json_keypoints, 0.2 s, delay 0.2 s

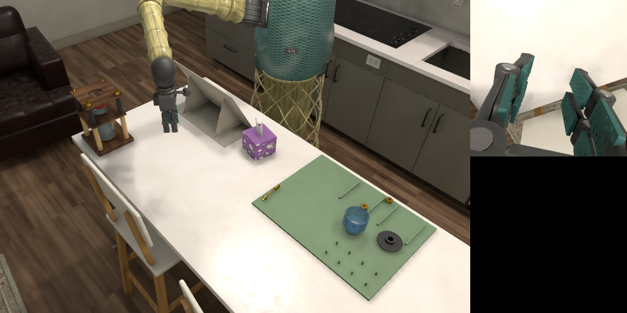R 835 -411 307, 0 1 -100, 98 22 0, 44. Base. Camera 1991 20 1250, -73 -12 -67, -16 99 1
{"arm": {"points": [835.2, -411.9, 426.6, 803.6, -417.5, 306.6, 865.9, -403.8, 306.6]}, "base": [0.0, 0.0, 0.000]}

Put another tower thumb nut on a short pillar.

{"arm": {"points": [834.5, -411.6, 427.0, 803.1, -417.3, 307.0, 865.3, -403.6, 307.0]}, "base": [-0.1, 0.0, 0.227]}
